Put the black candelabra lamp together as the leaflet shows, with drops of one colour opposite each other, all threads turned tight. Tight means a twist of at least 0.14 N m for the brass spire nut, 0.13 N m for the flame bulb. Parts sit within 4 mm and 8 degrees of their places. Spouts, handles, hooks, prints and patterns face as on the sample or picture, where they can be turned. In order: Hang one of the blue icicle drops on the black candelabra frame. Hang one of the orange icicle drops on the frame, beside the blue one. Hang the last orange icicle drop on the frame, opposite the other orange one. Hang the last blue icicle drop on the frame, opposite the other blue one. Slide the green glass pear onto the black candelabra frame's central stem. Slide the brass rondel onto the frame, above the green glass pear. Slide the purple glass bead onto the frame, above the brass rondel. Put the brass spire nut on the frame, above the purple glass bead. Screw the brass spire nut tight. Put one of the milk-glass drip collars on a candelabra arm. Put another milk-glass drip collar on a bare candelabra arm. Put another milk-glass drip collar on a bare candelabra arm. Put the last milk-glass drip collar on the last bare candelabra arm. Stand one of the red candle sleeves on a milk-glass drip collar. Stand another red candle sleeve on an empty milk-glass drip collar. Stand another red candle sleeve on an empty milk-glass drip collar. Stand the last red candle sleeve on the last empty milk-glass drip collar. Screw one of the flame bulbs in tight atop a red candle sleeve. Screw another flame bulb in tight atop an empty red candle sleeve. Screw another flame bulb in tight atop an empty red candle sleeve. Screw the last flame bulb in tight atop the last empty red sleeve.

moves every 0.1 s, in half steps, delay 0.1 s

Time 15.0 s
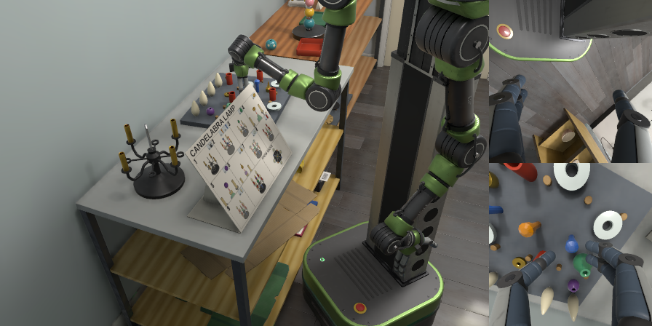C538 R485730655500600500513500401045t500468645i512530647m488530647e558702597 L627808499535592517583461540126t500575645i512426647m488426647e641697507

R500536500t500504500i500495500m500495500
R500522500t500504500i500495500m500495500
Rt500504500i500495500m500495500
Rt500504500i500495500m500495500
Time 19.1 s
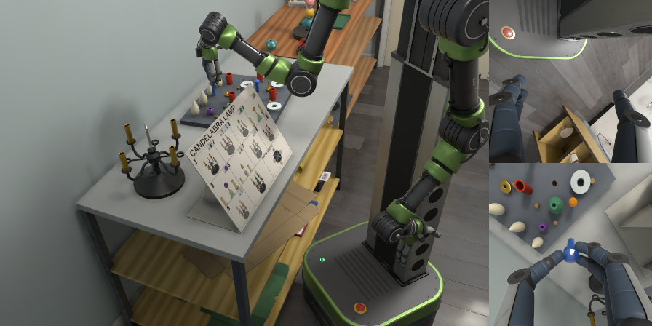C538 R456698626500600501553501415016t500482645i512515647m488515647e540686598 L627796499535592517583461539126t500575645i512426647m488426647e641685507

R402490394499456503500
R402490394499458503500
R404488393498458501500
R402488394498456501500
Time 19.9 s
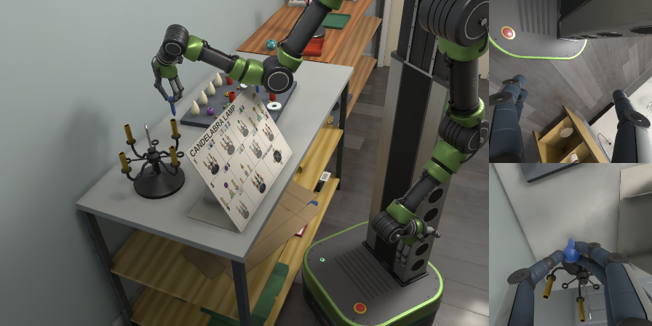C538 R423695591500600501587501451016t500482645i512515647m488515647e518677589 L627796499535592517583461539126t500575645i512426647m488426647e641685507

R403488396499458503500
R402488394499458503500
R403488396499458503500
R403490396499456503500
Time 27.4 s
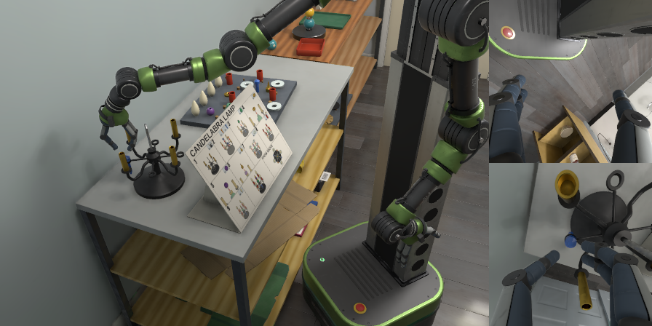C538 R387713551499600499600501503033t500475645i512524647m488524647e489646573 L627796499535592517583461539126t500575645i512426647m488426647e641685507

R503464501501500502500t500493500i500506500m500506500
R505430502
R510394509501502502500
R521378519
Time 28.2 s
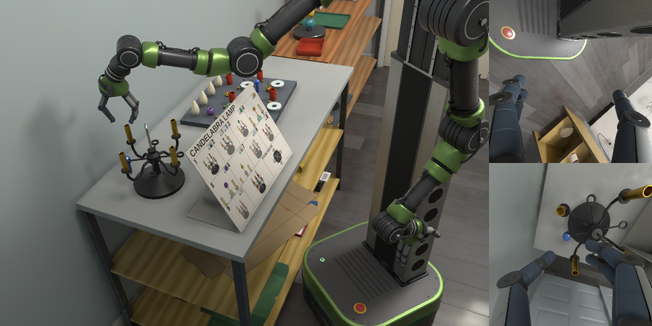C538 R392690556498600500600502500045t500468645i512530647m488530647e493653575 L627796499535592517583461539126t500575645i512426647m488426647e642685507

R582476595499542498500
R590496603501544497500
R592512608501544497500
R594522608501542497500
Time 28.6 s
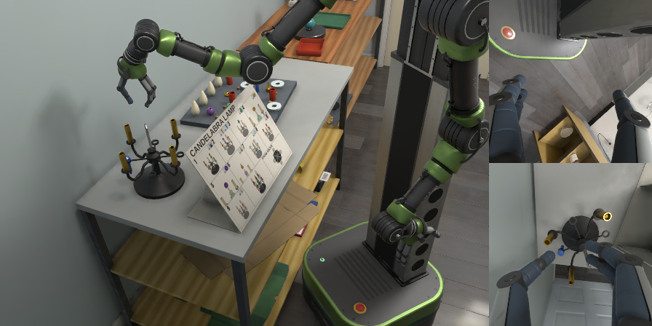C538 R406684573498600500597502476045t500468645i512530647m488530647e500663581 L627796499535592517583461539126t500575645i512426647m488426647e642685507

R592528608499542498500
R592528608500540500500
R594528608502540499500
R594528608502540499500
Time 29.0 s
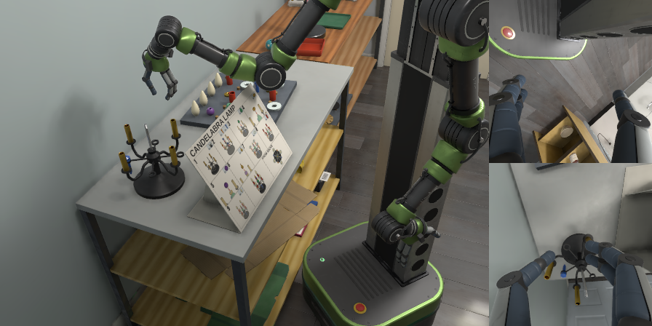C538 R421688591498600499589502454045t500468645i512530647m488530647e512673588 L627796499535592517583461540126t500575645i512426647m488426647e641685507

R593528606501540497500
R592526607499540498500
R593526606499538498500
R593526606500538500500
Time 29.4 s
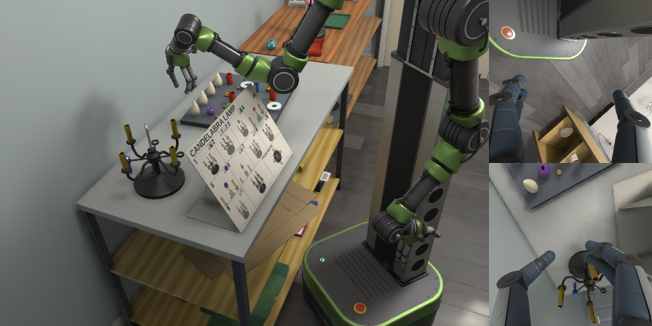C538 R436693609498600500576501435045t500468645i512530647m488530647e523680594 L627796499535592517583461540126t500575645i512426647m488426647e641685507

R593528606502538499500
R593526606501540497500
R593526606501540497500
R593526606499540498500
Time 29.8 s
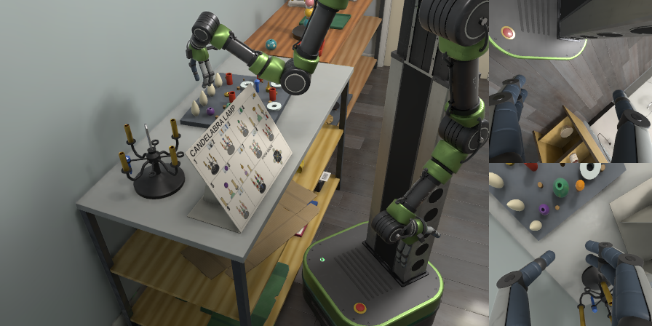C538 R450697624498600500562501421045t500468645i512530647m488530647e535685598 L627796499535592517583461540126t500575645i512426647m488426647e641685507

R593526606500538500500
R593526606502538499500
R593526604502538499500
R593526604502540499500
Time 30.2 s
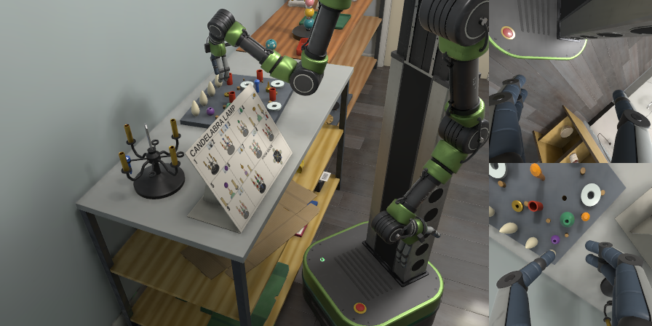C538 R467702644499600500540500408045t500468645i512530647m488530647e544687601 L627796499535592517583461540126t500575645i512426647m488426647e641685507

R591526605502540499500
R591528605500540500500
R591532605500540500500
R586538598499538498500
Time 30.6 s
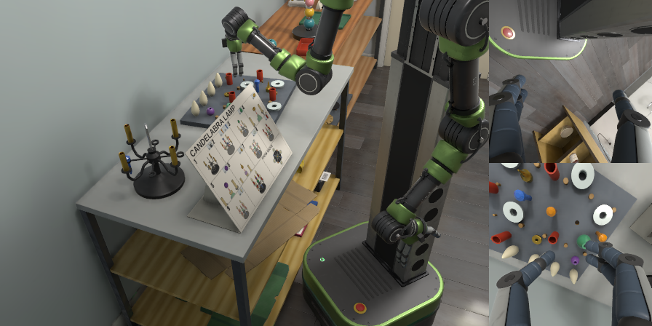C538 R481707662499600500518500402045t500468645i512530647m488530647e550688602 L627796499535592517583461540126t500575645i512426647m488426647e641685507

R567552574501528497500
R541560545
R522548521502506499500
hold
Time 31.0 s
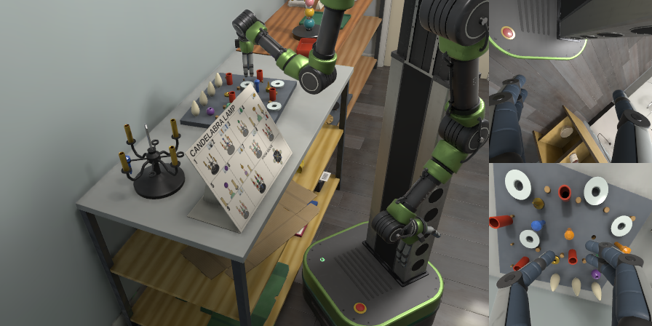C538 R491714673500600499504499400045t500468645i512530647m488530647e553689603 L627796499535592517583461540126t500575645i512426647m488426647e641685507

hold
hold
hold
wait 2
R499498498
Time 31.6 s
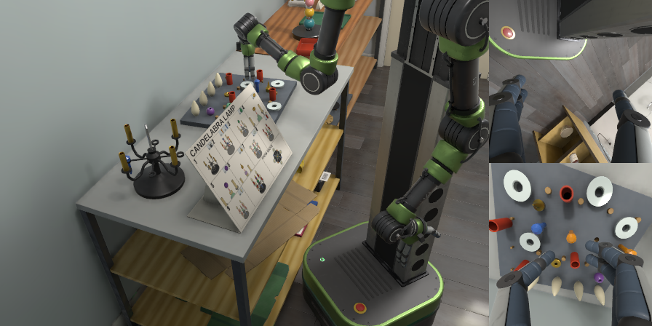C538 R492717674500600500503500400045t500468645i512530647m488530647e554689603 L627796499535592517583461540126t500575645i512426647m488426647e641685507

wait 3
R501500497
R501510497e500510500 L500510500e500510500
R501526497e500528500 L500526500e500528500
R502544499e500544500 L500546500e499544498
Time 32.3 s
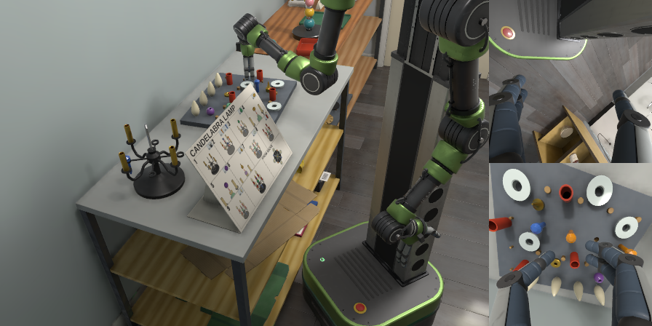C538 R492718674500600500503500400045t500468645i512530647m488530647e554689603 L627797499535592517583461540126t500575645i512426647m488426647e641685507

R502554499e502552499 L502556499e497554499
R502556499e502554499 L502558499e497554499
R502546499e498552501 L501548497e503552503
R500528500e498536501 L500530500e505536502
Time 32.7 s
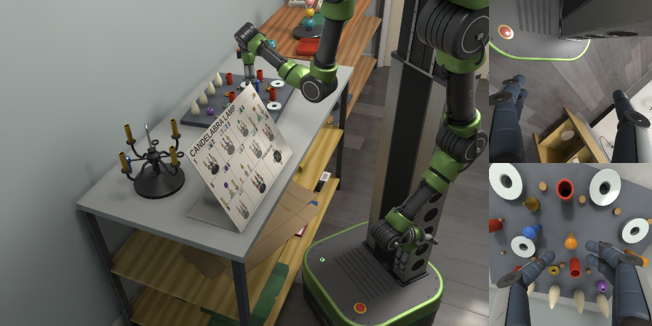C538 R492727674500600500503500400045t500468645i512530647m488530647e555697602 L627806499535592517583461540126t500575645i512426647m488426647e641693507

R500512500
hold
L502502499
hold
hold
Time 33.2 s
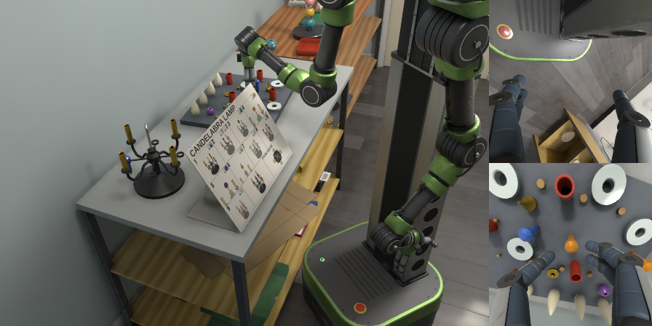C538 R492730674499600500503500400045t500468645i512530647m488530647e554701603 L627808499535592517583461540126t500575645i512426647m488426647e642697507

R500520500t500502500i500497500m500497500
R500540500t500504500i500495500m500495500
R500546500t500504500i500495500m500495500
R500538500t500504500i500495500m500495500
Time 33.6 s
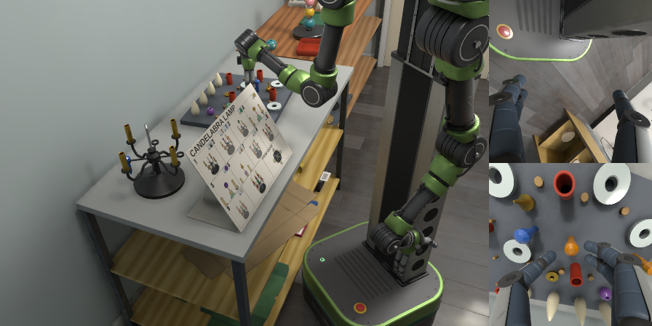C538 R492734674500600500503500400040t500470645i512527647m488527647e555701602 L627808499535592517583461540126t500575645i512426647m488426647e641697507

Rt500504500i500495500m500495500
Rt500504500i500495500m500495500
Rt500504500i500495500m500495500
R502500499t500504500i500495500m500495500
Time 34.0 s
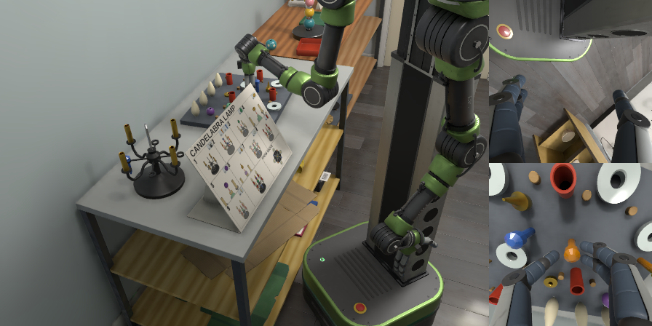C538 R492738674500600500503500400030t500475645i512522647m488522647e556702602 L627808499535592517583461540126t500575645i512426647m488426647e641697507

Rt500504500i500495500m500495500
Rt500504500i500495500m500495500
Rt500504500i500495500m500495500
Rt500504500i500495500m500495500
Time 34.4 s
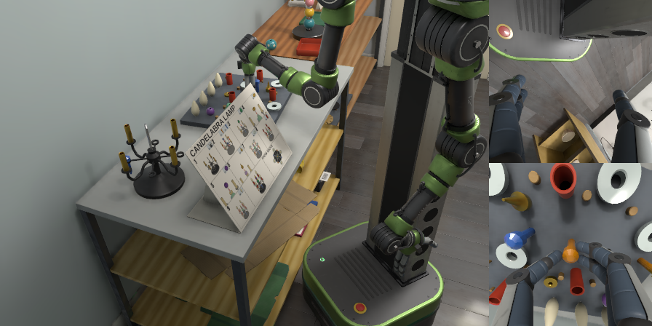C538 R492738674500600500503500400020t500479645i512516647m488516647e556702602 L627808499535592517583461540126t500575645i512426647m488426647e641697507

Rt500500501i500499500m500499500
Rt500504499i500497499m500497499
Rt500508497i500495498m500495498
Rt500510496i500493497m500493497
hold
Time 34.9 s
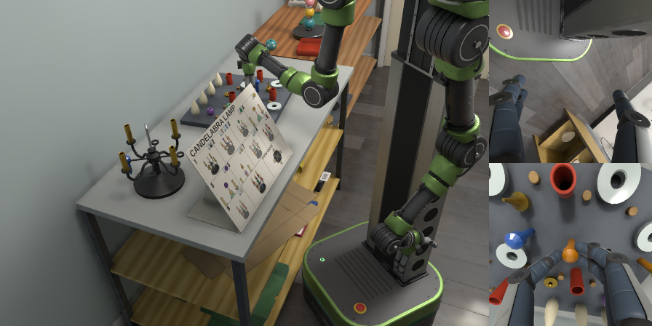C538 R492738674500600500503500400018t500480646i512515647m488515647e556702602 L627808499535592517583461540126t500575645i512426647m488426647e641697507

Rt500509497i500492497m500492497
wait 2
R500494500 L500496500
R500480500e498482501 L500482500e500482500
R502464499e500464500 L502466499e498464501
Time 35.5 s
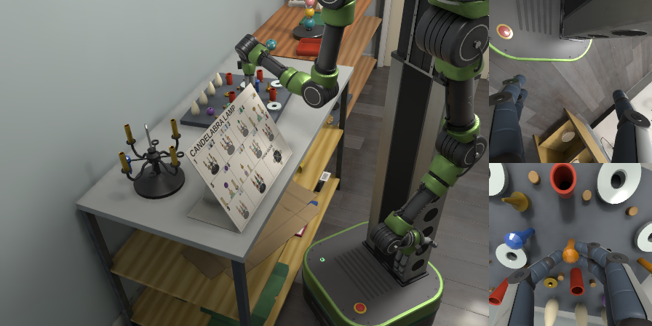C538 R492738674500600500503500400016t500482645i512514647m488514647e556702602 L627808499535592517583461540126t500575645i512426647m488426647e642697507

R502452499e500450500 L502454499e497452499
R501452497e500452500 L502454499e497452499
R501464497e500464500 L499466498e497466499
hold
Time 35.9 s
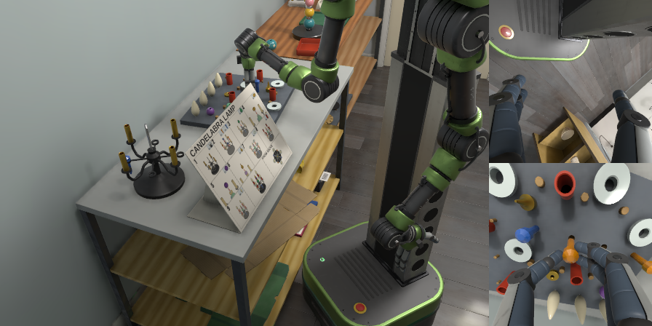C538 R492732675500600500503500400016t500482645i512514647m488514647e556695602 L627803499535592517583461540126t500575645i512426647m488426647e642691507

hold
L502498499
hold
hold
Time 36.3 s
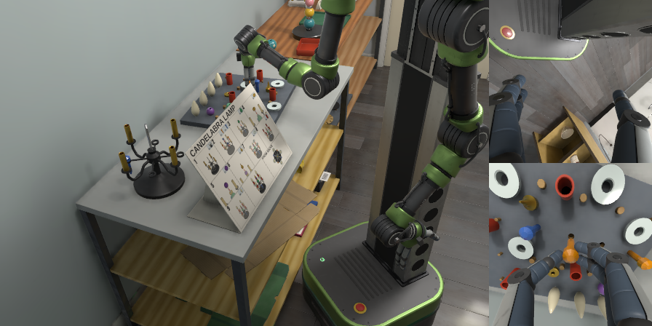C538 R492729674500600500503500400016t500482645i512514647m488514647e556693601 L627799499535592517583461540126t500575645i512426647m488426647e641688507

R501466497
R498432490
R485404470500496500500
R471400443499492498500
